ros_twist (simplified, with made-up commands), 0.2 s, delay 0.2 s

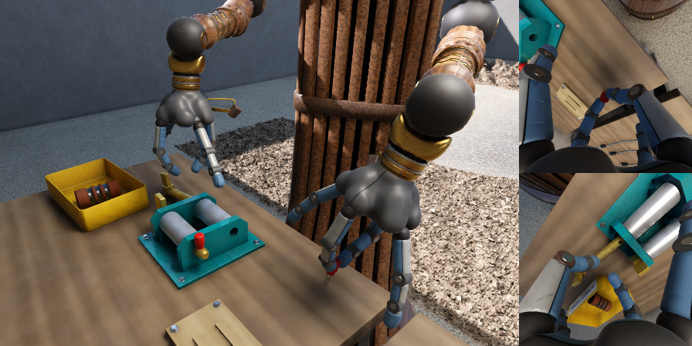R 351 -315 115, 15 -4 -99, 86 -48 15, 29, tips 0 -28 178, 145 0 158, 0 21 177, -145 0 158. L 504 73 84, 14 -36 -92, -83 46 -31, 10, tips 0 14 177, 115 0 177, 0 -15 178, -116 0 177. Base. Camera 984 136 482, -82 -34 -45, -38 92 -1

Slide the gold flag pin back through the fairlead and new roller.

right_twist: {linear: {x: -0.078, y: -0.151, z: -0.050}, angular: {x: 0.27, y: 0.05, z: 0.03}}
right_gripper: {position: 0.018}
right_thumb: {thumb_x: 0.000, thumb_y: 0.019, thumb_z: -0.002}
right_index: {index_x: -0.002, index_y: 0.000, index_z: 0.003}
right_middle: {middle_x: 0.000, middle_y: -0.004, middle_z: -0.006}
right_ring: {ring_x: 0.002, ring_y: 0.000, ring_z: 0.001}
left_twist: {linear: {x: 0.001, y: -0.002, z: 0.000}, angular: {x: 0.00, y: 0.00, z: 0.00}}
left_gripper: {position: 0.000}
left_thumb: {thumb_x: 0.000, thumb_y: 0.000, thumb_z: 0.000}
left_index: {index_x: 0.000, index_y: 0.000, index_z: 0.000}
left_middle: {middle_x: 0.000, middle_y: 0.000, middle_z: 0.000}
left_ring: {ring_x: 0.000, ring_y: 0.000, ring_z: 0.000}
cmd_vel: {linear: {x: 0.000, y: 0.000}, angular: {z: 0.00}}
